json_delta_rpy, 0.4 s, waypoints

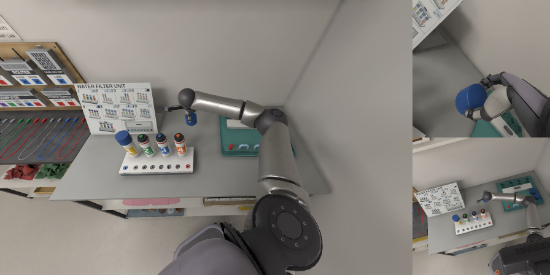R 599 -236 198, 0 0 -100, 85 -52 0, 51, tips 12 7 104, 20 70 105, 5 71 105, -8 36 47. Base. Head -31 52. Camera 116 -41 676, 53 -32 -79, -51 -86 0

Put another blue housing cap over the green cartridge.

{"arm": {"position": {"x": 20.0, "y": 151.9, "z": 45.1}, "rotation": {"roll": 0.0, "pitch": 0.0, "yaw": 23.1}, "grip": 0.44, "thumb": {"thumb_x": 0.9, "thumb_y": 21.9, "thumb_z": -3.0}, "index": {"index_x": -1.0, "index_y": -11.6, "index_z": -1.0}, "middle": {"middle_x": -0.1, "middle_y": -11.2, "middle_z": -2.1}, "ring": {"ring_x": 0.0, "ring_y": 0.0, "ring_z": -0.1}}, "base": {"forward": -0.1, "left": -0.2, "turn_left": 0.0}}
